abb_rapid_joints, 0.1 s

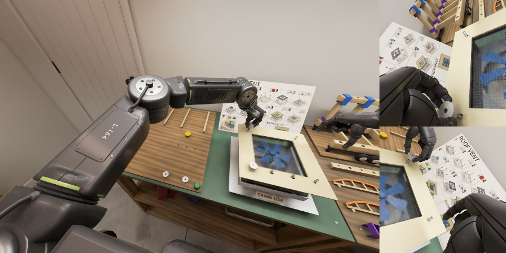R joints 119 73 -112 93 110 -60 -19, 537 -364 228, 0 0 -100, 82 57 0, 46, tips 13 -1 105, 13 79 105, 5 36 62, -8 34 55, -18 33 50. L joints 101 1 -105 62 101 -46 9, 602 -131 171, 1 0 -100, -61 79 -1, 18, tips 12 -23 104, 20 -53 105, 5 -54 105, -9 -36 47, -18 -35 43. Torso joints 726. Base. Camera 135 19 542, 71 19 -68, 26 -97 0
T_ROB_R: MoveAbsJ [119.0,72.7,-111.7,92.9,109.7,-60.0,-18.6], vmax, fine, tool0;
T_ROB_R: g_MoveTo 46.0;
T_ROB_R: Set_thumb [12.6,-0.7,104.8];
T_ROB_R: Set_index [12.6,79.3,105.2];
T_ROB_R: Set_middle [5.4,36.5,62.4];
T_ROB_R: Set_ring [-8.2,34.3,55.0];
T_ROB_R: Set_little [-18.1,33.2,49.5];
T_ROB_L: MoveAbsJ [101.0,1.3,-104.6,62.4,100.9,-45.5,8.6], vmax, fine, tool0;
T_ROB_L: g_MoveTo 17.9;
T_ROB_L: Set_thumb [11.7,-22.9,104.3];
T_ROB_L: Set_index [20.2,-52.7,105.3];
T_ROB_L: Set_middle [4.9,-54.0,105.2];
T_ROB_L: Set_ring [-8.7,-35.7,46.8];
T_ROB_L: Set_little [-18.3,-35.3,42.6];
Set_torso [726.2];
Set_base [0.0,0.0,0.0];

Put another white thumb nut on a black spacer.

T_ROB_R: g_MoveTo 45.8;
T_ROB_R: Set_thumb [12.7,-0.2,104.8];
T_ROB_R: Set_index [12.7,78.7,105.5];
T_ROB_R: Set_middle [5.4,36.5,61.9];
T_ROB_R: Set_ring [-8.2,34.3,55.1];
T_ROB_R: Set_little [-17.9,33.2,49.6];
T_ROB_L: MoveAbsJ [101.0,1.5,-104.7,62.9,100.7,-45.3,8.9], vmax, fine, tool0;
T_ROB_L: g_MoveTo 3.2;
T_ROB_L: Set_thumb [12.7,-37.9,100.3];
T_ROB_L: Set_index [19.0,-45.7,103.2];
T_ROB_L: Set_middle [4.5,-46.5,101.9];
T_ROB_L: Set_ring [-8.9,-35.9,46.6];
T_ROB_L: Set_little [-18.0,-35.3,42.5];
